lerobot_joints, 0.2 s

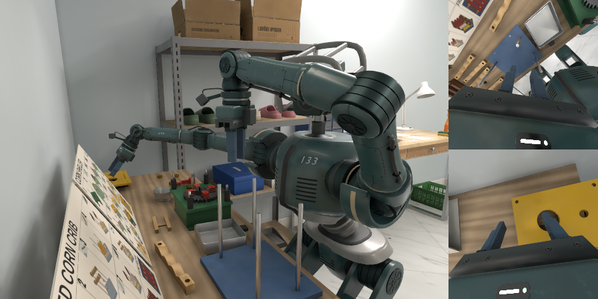R joints 102 69 -98 34 -68 64 -38, 533 -710 90, 62 -2 -79, -5 -100 -1, 76. L joints 136 19 -89 93 -46 102 19, 331 31 289, 1 0 -100, -86 -50 -1, 30. Torso joints 230. Base. Camera 675 608 455, -46 -86 -22, -88 48 -2
{"right_j1.pos": 101.5, "right_j2.pos": 69.5, "right_j3.pos": -97.9, "right_j4.pos": 33.6, "right_j5.pos": -67.7, "right_j6.pos": 63.8, "right_j7.pos": -37.6, "right_grip.pos": 69, "left_j1.pos": 135.7, "left_j2.pos": 19.2, "left_j3.pos": -89.4, "left_j4.pos": 92.8, "left_j5.pos": -45.8, "left_j6.pos": 102.2, "left_j7.pos": 19.0, "left_grip.pos": 27, "t1.pos": 230.4, "forward.pos": 0.0, "left.pos": 0.0, "turn_left.pos": 0.0}

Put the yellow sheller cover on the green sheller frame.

{"right_j1.pos": 100.9, "right_j2.pos": 69.5, "right_j3.pos": -97.6, "right_j4.pos": 33.2, "right_j5.pos": -67.1, "right_j6.pos": 62.6, "right_j7.pos": -37.0, "right_grip.pos": 69, "left_j1.pos": 135.7, "left_j2.pos": 19.2, "left_j3.pos": -89.4, "left_j4.pos": 92.7, "left_j5.pos": -45.7, "left_j6.pos": 102.2, "left_j7.pos": 19.0, "left_grip.pos": 27, "t1.pos": 230.4, "forward.pos": 0.0, "left.pos": 0.0, "turn_left.pos": 0.0}
